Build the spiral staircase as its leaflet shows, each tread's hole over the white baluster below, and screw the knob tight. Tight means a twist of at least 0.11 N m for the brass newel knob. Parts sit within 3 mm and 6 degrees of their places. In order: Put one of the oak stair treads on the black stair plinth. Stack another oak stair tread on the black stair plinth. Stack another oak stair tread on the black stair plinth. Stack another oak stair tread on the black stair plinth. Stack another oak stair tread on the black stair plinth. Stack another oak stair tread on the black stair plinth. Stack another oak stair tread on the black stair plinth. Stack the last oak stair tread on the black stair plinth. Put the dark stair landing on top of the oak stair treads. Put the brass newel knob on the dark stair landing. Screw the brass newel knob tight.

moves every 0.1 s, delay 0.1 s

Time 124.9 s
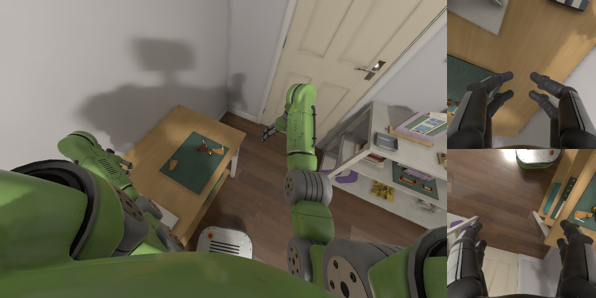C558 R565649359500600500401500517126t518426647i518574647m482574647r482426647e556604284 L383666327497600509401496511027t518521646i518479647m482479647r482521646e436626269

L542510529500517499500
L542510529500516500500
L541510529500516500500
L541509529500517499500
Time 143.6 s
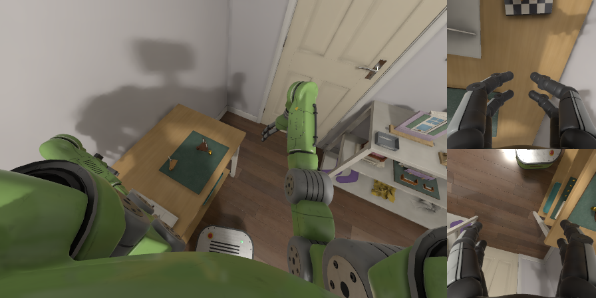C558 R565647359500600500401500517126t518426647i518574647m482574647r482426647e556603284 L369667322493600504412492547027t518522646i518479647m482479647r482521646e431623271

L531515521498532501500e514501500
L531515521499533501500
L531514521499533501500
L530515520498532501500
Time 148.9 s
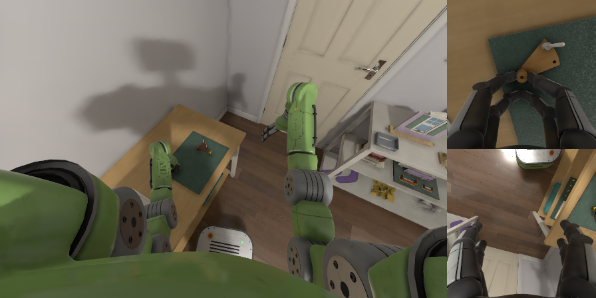C558 R565648359500600500401500517126t518426647i518574647m482574647r482426647e556603284 L423711346494600505567500574011t518514646i518487646m482495645r482505645e447634270

hold
L500485499t500481491
L500471499500499500500
L496461498500498500500
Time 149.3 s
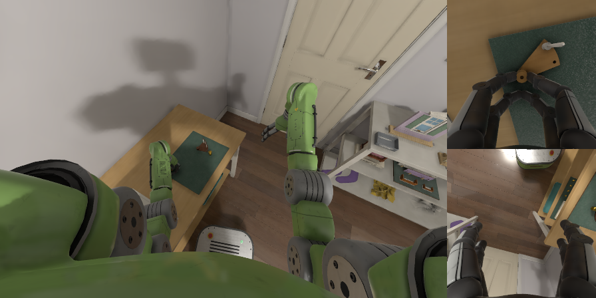C558 R565648359500600500401500517126t518426647i518574647m482574647r482426647e556603284 L423707346494600505567500575011t518514646i518486646m482495645r482505645e448632269

L491457496500496499500
L480460494500492499500
L469467491500487499500
L461475490499484500500
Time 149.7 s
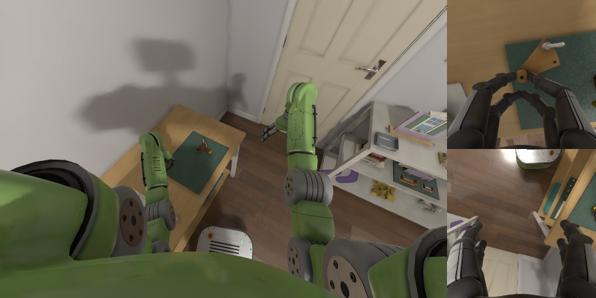C558 R565648359500600500401500517126t518426647i518574647m482574647r482426647e555603284 L417691345495600505560499580011t518514646i518487646m482495645r482505646e446628269

L457479489499483500500
L457481487500482499500
L458481483500481500500
L461480480499481500500
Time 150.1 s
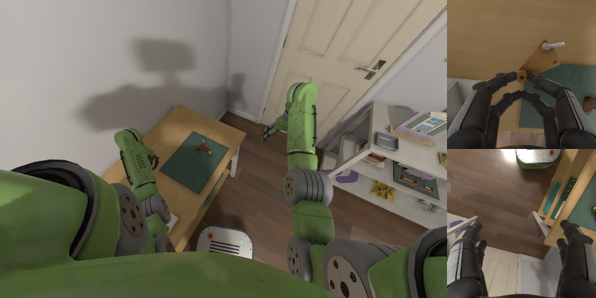C558 R565648359500600500401500517126t518426647i518574647m482574647r482426647e556603284 L399682339495600504537498593011t518514646i518487646m482495645r482505645e441625271

L464479476499481500500
Re500501501 L467479473500480500500e490489498
L468479471500480500500
L469480470499480500500
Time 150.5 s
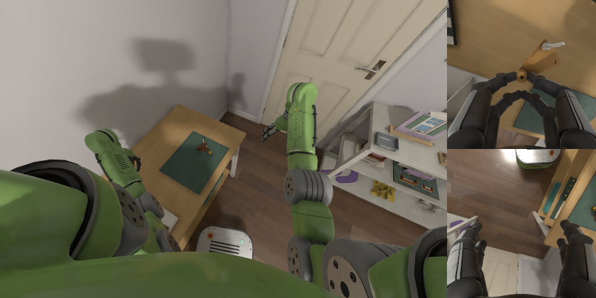C558 R565649359500600500401500517126t518426647i518574647m482574647r482426647e556604284 L385675331495600502512498599011t518514646i518487646m482495645r482505646e438623271

L469480470499481500500
L469479470500481500500
L468479470500480501500
L469480469499480501500
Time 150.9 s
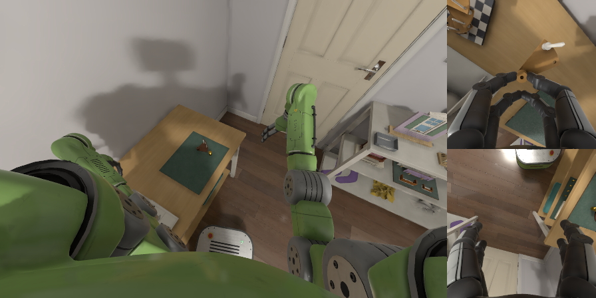C558 R565649359500600500401500517126t518426647i518574647m482574647r482426647e556604284 L370666317495600501479498598011t518514646i518487646m482495645r482505645e432619269

L470482467499480500500
L473487462499480500500
L477492459499480501500
L482496457500481501500
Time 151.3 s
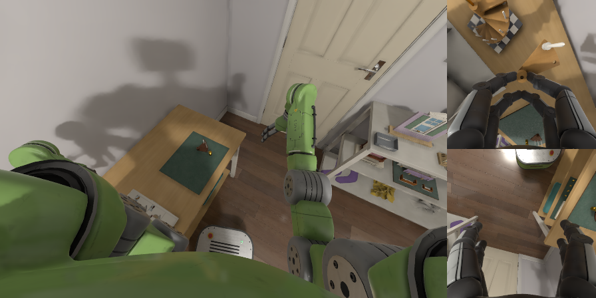C558 R565649359500600500401500517126t518426647i518574647m482574647r482426647e556604284 L357659302495600499451499587011t518514646i518487646m482495645r482505645e426616267

L485499456500482501500
L488501460499484501500
L489502465499486501500
L491503472500489500500
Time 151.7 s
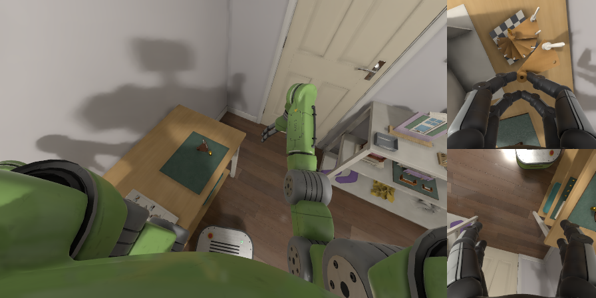C558 R565649359500600500401500517126t518426647i518574647m482574647r482426647e556604285 L350659285495600498430498572011t518514646i518487646m482495645r482505645e424617263

L494504480500492500500
L497502489
hold
hold
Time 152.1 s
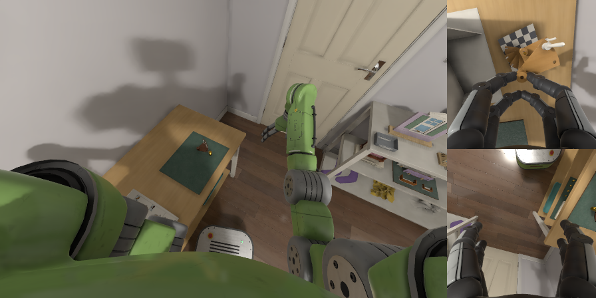C558 R565649359500600500401500517126t518426647i518574647m482574647r482426647e556604285 L348661278495600497424498565011t518514646i518487646m482495645r482505645e424617261

hold
L501499499500499500500
L500499498
L496500495500499500500
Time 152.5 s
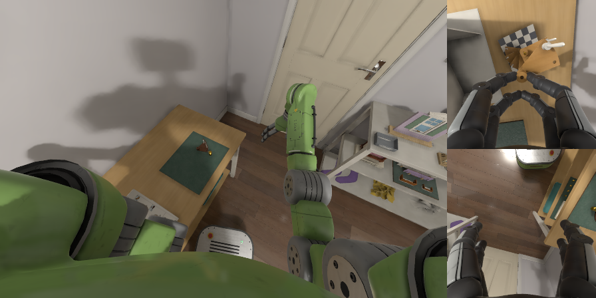C558 R565649359500600500401500517126t518426647i518574647m482574647r482426647e556604285 L348661278495600497423498564011t518514646i518487646m482495645r482505645e423617261

L492500491500498501500
L490500490500497501500
L489500490
L491501491500498500500
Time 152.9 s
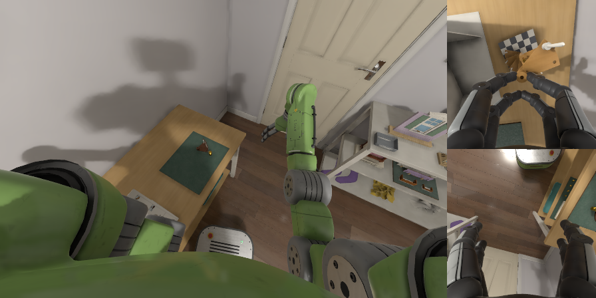C558 R565649359500600500401500517126t518426647i518574647m482574647r482426647e556604285 L344661275494600497421498562011t518514646i518487646m482495645r482505645e420617261

L494500493
L497499495500499500500
L498499497500499501500
L499502498
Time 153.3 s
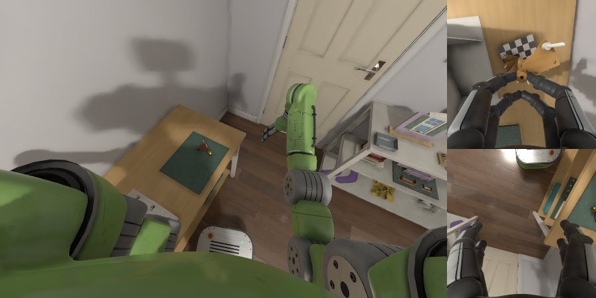C558 R566649359500600500401500517126t518426647i518574647m482574647r482426647e556604285 L341661273495600497420498560011t518514646i518487646m482495645r482505645e418617261

L501504498
L501505498500500500500
L501507499
L501506499
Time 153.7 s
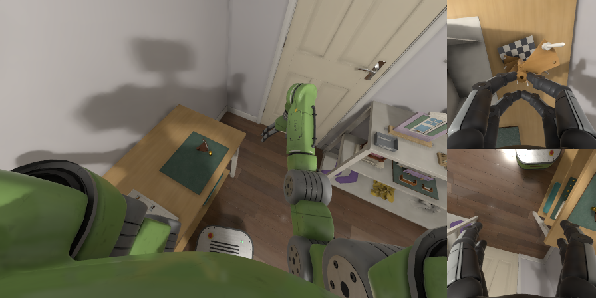C558 R565649359500600500401500517126t518426647i518574647m482574647r482426647e556604285 L341664272494600496420498560011t518514646i518487646m482495645r482505646e419618261

L501504499
L501504499500502500500
L502504499500504500500
L501503499500504500500
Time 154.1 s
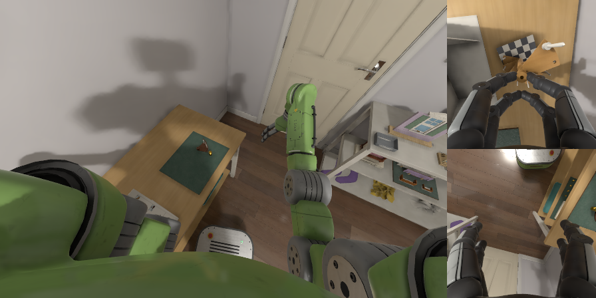C558 R565649359500600500401500517126t518426647i518574647m482574647r482426647e556604285 L341666272494600496421498561011t518514646i518487646m482495645r482505646e419619260

L501501499500503500500
L501500498500502500500
L501501498
L502501499
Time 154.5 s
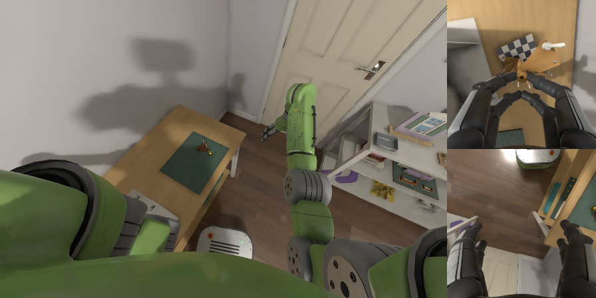C558 R565649359500600500401500517126t518426647i518574647m482574647r482426647e556604285 L341667272494600496424498564011t519514646i518487646m482495645r482505646e419619261

L502500500
L502500500
L501501499
hold
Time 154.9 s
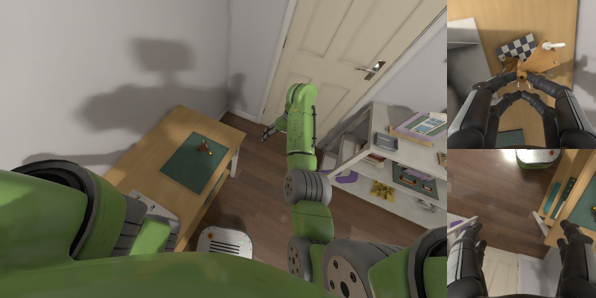C558 R566649359500600500401500517126t518426647i518574647m482574647r482426647e556604285 L342667272494600496424498565011t519514646i518487646m482495645r482505646e420620261

hold
hold
L501505499500497500500
L500512499500495500500
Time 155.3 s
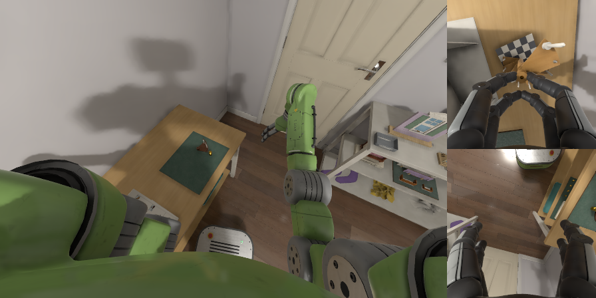C558 R565649359500600500401500517126t518426647i518574647m482574647r482426647e556604285 L341668272494600496423498563011t519514646i518487646m482495645r482505645e419620261

L500514499500495500500
L501512499
L501509499501498501500
L501507499t500485494i500521490m500519490r500481490
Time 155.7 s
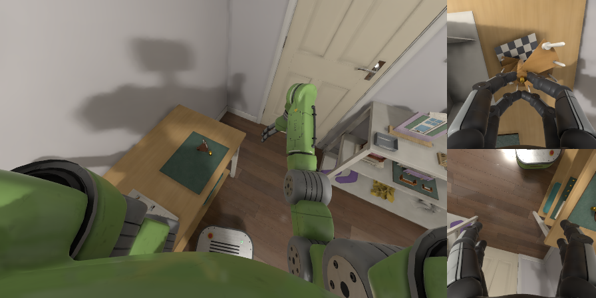C558 R566649359500600500401500517126t518426647i518574647m482574647r482426647e556604285 L341674272494600496419498559011t519514646i518487646m482495645r482505645e420623260

L501504499500500500500t500495498i500508497m500507497r500493497
Lt500501500i500499500m500499500r500501500
L501500499t500501500i500499500m500499500r500501500
Lt500501500i500498500m500498500r500501500
Lt500502500i500498500m500498500r500502500
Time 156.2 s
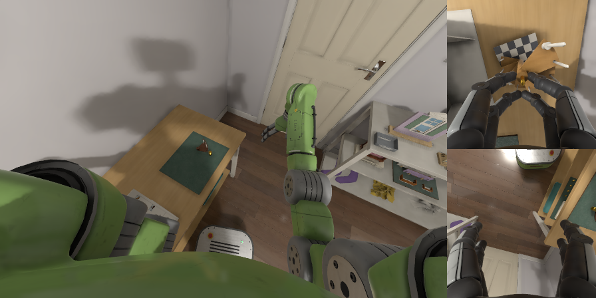C558 R565649359500600500401500517126t518426647i518574647m482574647r482426647e556604285 L341675272494600496419498559016t519516647i518484647m482493646r482508646e419623261

Lt500506500i500495500m500493500r500507500
Lt500510500i500493500m500487500r500512500
Lt500510500i500495500r500512500
Lt500508500i500498500m500491501
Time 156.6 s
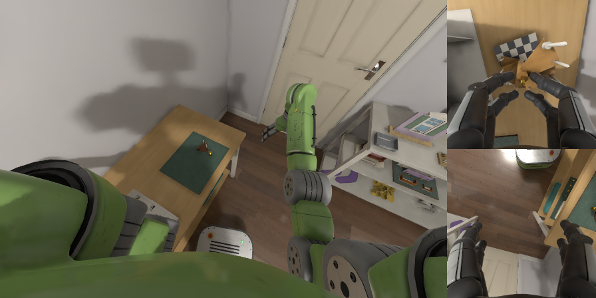C558 R565649359500600500401500517126t518426647i518574647m482574647r482426647e556604285 L341675272495600496419498559030t519525646i518479647m482483646r482517646e420623260

Lt500499500
Lt500495500
hold
hold
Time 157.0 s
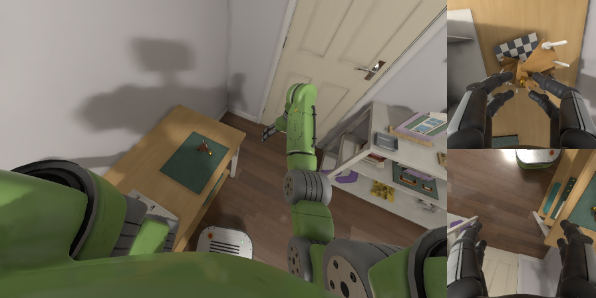C558 R565649359500600500401500517126t518426647i518574647m482574647r482426647e556604285 L341675272495600496419498559028t519523646i518478647m482479647r482521646e420623260

hold
hold
hold
L501484499
L501469499
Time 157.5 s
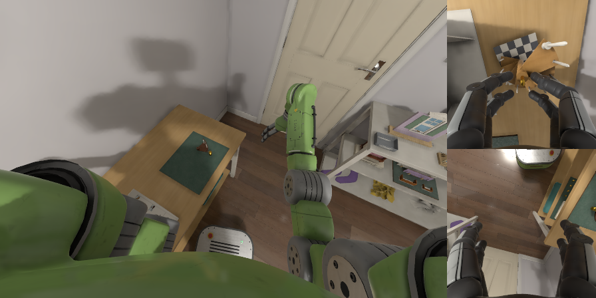C558 R565649359500600500401500517126t518426647i518574647m482574647r482426647e556604285 L341673272495600496419498559027t519522646i518478647m482479647r482521646e420622260

L502458502500502500500
L504456508500505499500
L509465522500512499500
L514479536500519499500
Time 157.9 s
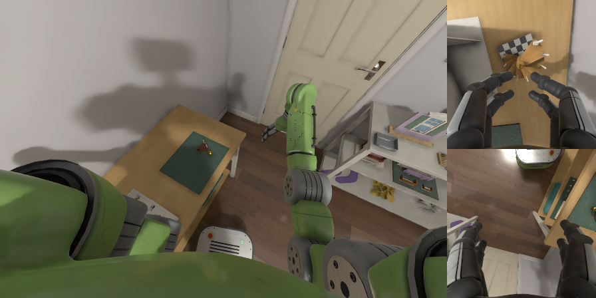C558 R565649359500600500401500517126t518426647i518574647m482574647r482426647e556604285 L343657277494600497425498566027t519522646i518479647m482479647r482521646e419615262

L517492543499523498500
L518500545499524498500
L521504543500525498500
L525506540501526498500
